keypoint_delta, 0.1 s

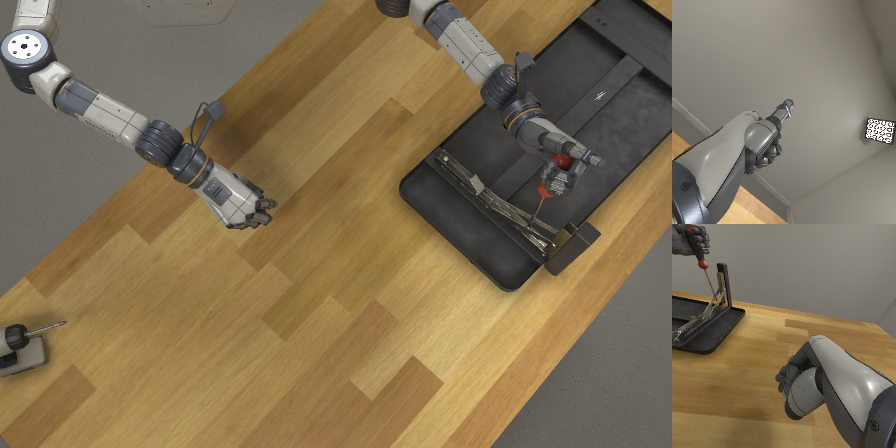R -150 1083 417, 48 86 15, 54 -16 -82, 0, tips 21 44 80, 17 48 124, 6 44 75, -10 40 66, -23 38 60. L 295 917 358, -26 -11 -96, -96 7 26, 0, tips 66 -95 80, 22 -36 65, 5 -33 66, -12 -32 66, -27 -37 69. Camera 1205, -3 94 33, 100 3 0

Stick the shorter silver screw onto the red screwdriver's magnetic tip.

R500500500t500500500i500501500m500500500r500499501l500500500 L504503497501500500502500501t498499500i500497494m500496493r501499496l500500498
